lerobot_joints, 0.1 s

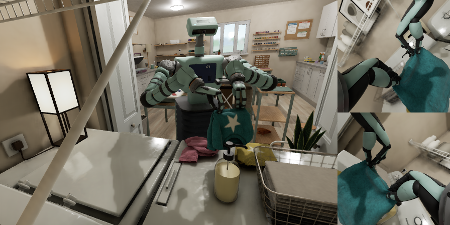R joints 53 38 -25 99 69 -75 36, 589 -106 242, 32 22 -92, 77 50 39, 0, tips 14 33 105, 17 45 106, 4 46 105. L joints 69 28 -49 100 51 -96 88, 567 -8 243, 38 -8 -92, -90 20 -39, 0, tips 11 -37 105, 19 -41 105, 3 -48 105. Torso joints 344. Base. Camera 1159 -363 470, -93 10 -35, 13 99 -6
{"right_j1.pos": 52.6, "right_j2.pos": 37.6, "right_j3.pos": -24.8, "right_j4.pos": 99.0, "right_j5.pos": 69.1, "right_j6.pos": -75.1, "right_j7.pos": 35.9, "right_grip.pos": 0, "right_thumb_x.pos": 13.7, "right_thumb_y.pos": 32.8, "right_thumb_z.pos": 105.0, "right_index_x.pos": 17.1, "right_index_y.pos": 44.9, "right_index_z.pos": 106.3, "right_middle_x.pos": 3.7, "right_middle_y.pos": 45.8, "right_middle_z.pos": 104.8, "left_j1.pos": 69.1, "left_j2.pos": 27.6, "left_j3.pos": -48.7, "left_j4.pos": 100.0, "left_j5.pos": 50.6, "left_j6.pos": -96.5, "left_j7.pos": 87.6, "left_grip.pos": 0, "left_thumb_x.pos": 10.8, "left_thumb_y.pos": -36.7, "left_thumb_z.pos": 104.6, "left_index_x.pos": 18.9, "left_index_y.pos": -41.0, "left_index_z.pos": 105.2, "left_middle_x.pos": 3.3, "left_middle_y.pos": -48.4, "left_middle_z.pos": 105.3, "t1.pos": 344.1, "forward.pos": 0.0, "left.pos": 0.0, "turn_left.pos": 0.0}

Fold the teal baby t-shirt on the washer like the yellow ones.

{"right_j1.pos": 53.1, "right_j2.pos": 35.7, "right_j3.pos": -26.1, "right_j4.pos": 100.4, "right_j5.pos": 62.8, "right_j6.pos": -77.4, "right_j7.pos": 42.5, "right_grip.pos": 0, "right_thumb_x.pos": 15.4, "right_thumb_y.pos": 56.6, "right_thumb_z.pos": 93.9, "right_index_x.pos": 16.1, "right_index_y.pos": 25.8, "right_index_z.pos": 97.8, "right_middle_x.pos": 3.4, "right_middle_y.pos": 39.5, "right_middle_z.pos": 101.2, "left_j1.pos": 68.1, "left_j2.pos": 30.5, "left_j3.pos": -48.4, "left_j4.pos": 100.3, "left_j5.pos": 49.9, "left_j6.pos": -89.4, "left_j7.pos": 81.6, "left_grip.pos": 0, "left_thumb_x.pos": 15.1, "left_thumb_y.pos": -58.7, "left_thumb_z.pos": 94.0, "left_index_x.pos": 15.2, "left_index_y.pos": -24.7, "left_index_z.pos": 97.2, "left_middle_x.pos": 3.8, "left_middle_y.pos": -40.6, "left_middle_z.pos": 101.4, "t1.pos": 344.1, "forward.pos": 0.0, "left.pos": 0.0, "turn_left.pos": 0.0}
